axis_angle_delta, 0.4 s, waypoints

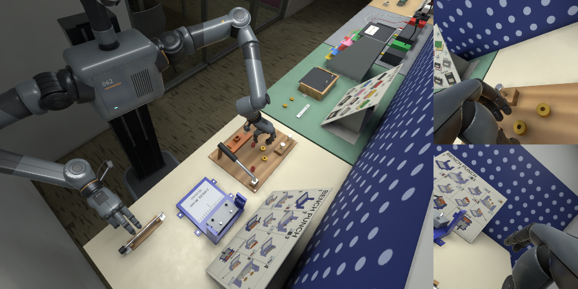R 479 -244 140, 49 8 -87, 86 13 50, 96, tips 17 -13 122, 29 106 123, 6 107 125, -13 40 67. L 499 406 65, 4 -4 -100, -66 -75 0, 38, tips 17 -20 124, 26 -74 125, 6 -74 124, -13 -40 67. Base. Camera 821 -183 874, -44 40 -80, 64 77 4

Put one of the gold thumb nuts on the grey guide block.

right position: 0.0 0.0 0.0; thumb: 0.0 0.0 0.0; index: 0.0 0.0 0.0; middle: 0.0 0.0 0.0; ring: 0.0 0.0 0.0
left position: 0.2 1.1 -0.3; rotation: -0.01 0.01 1.00 9.7; gripper: 3.8; thumb: 0.0 0.0 0.0; index: 0.0 0.0 0.0; middle: 0.0 0.0 0.0; ring: 0.0 0.0 0.0
base: 0.0 0.0 0.0
